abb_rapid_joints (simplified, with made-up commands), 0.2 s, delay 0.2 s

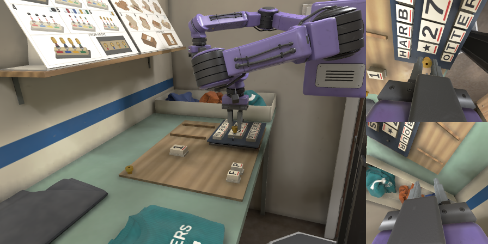R joints 106 33 74 79 -43 -104 -56, 581 -169 271, 0 0 -100, 74 68 0, 36. L joints 77 26 80 114 -77 -98 34, 362 19 92, 0 1 -100, -100 -7 0, 24. Torso joints 794. Base. Camera 118 952 452, 43 -84 -33, -90 -44 -5
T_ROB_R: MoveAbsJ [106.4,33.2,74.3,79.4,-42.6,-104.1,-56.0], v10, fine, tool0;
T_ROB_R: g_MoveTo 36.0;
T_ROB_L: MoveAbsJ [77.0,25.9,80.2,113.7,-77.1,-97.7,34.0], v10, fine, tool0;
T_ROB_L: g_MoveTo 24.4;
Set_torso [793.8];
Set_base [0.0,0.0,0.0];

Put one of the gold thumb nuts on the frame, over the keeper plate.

T_ROB_R: MoveAbsJ [106.5,33.2,74.4,79.4,-42.5,-104.2,-56.0], v10, fine, tool0;
T_ROB_L: MoveAbsJ [78.6,-3.7,79.7,86.0,-71.9,-95.7,71.5], v600, fine, tool0;
T_ROB_L: g_MoveTo 15.0;
Set_torso [792.6];
Set_base [-0.1,0.0,0.0];
